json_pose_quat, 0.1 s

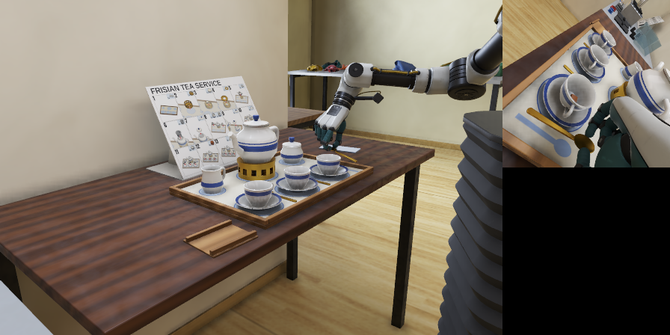R 434 -451 61, 9 -7 -99, 51 86 -2, 7, tips 18 31 106, 19 62 108, 6 44 66, -10 41 60, -22 40 54. Base. Camera 410 817 396, 20 -93 -30, -98 -21 -2
{"arm": {"position": [0.434, -0.451, 0.061], "rotation": [0.053, 0.262, 0.963, -0.023], "gripper": 0.007, "thumb": [0.018, 0.031, 0.106], "index": [0.019, 0.062, 0.108], "middle": [0.006, 0.044, 0.066], "ring": [-0.010, 0.041, 0.060], "little": [-0.022, 0.040, 0.054]}, "base": [0.000, 0.000, 0.000]}

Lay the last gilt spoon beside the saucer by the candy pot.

{"arm": {"position": [0.431, -0.450, 0.036], "rotation": [0.053, 0.266, 0.962, -0.023], "gripper": 0.004, "thumb": [0.018, 0.033, 0.105], "index": [0.019, 0.058, 0.106], "ring": [-0.010, 0.040, 0.060], "little": [-0.021, 0.040, 0.054]}}
